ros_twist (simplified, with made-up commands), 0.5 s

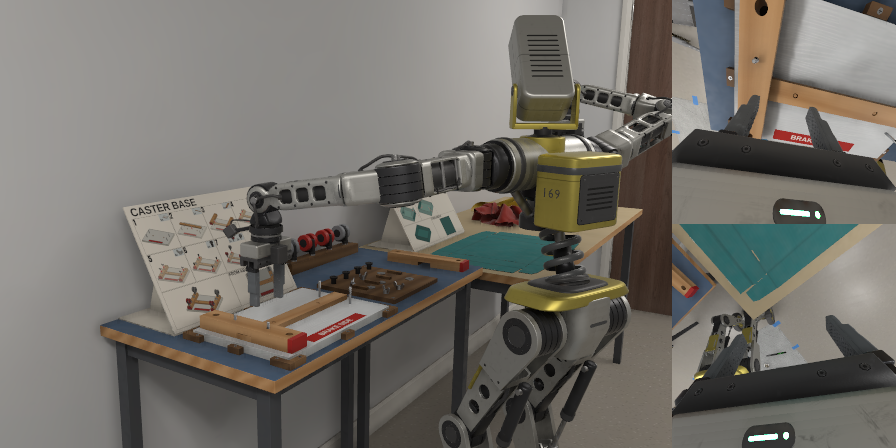R 291 -408 319, 0 0 -100, 0 -100 0, 110. L 187 656 93, 0 1 -100, 38 -92 -1, 66. Base. Camera -991 1247 506, 82 -53 -19, -54 -84 0

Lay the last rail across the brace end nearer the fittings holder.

right_twist: {linear: {x: 0.000, y: 0.000, z: 0.000}, angular: {x: 0.00, y: 0.00, z: 0.00}}
right_gripper: {position: 0.110}
left_twist: {linear: {x: 0.112, y: -0.269, z: 0.001}, angular: {x: 0.00, y: 0.00, z: 0.00}}
left_gripper: {position: 0.066}
cmd_vel: {linear: {x: 0.000, y: 0.000}, angular: {z: 0.000}}
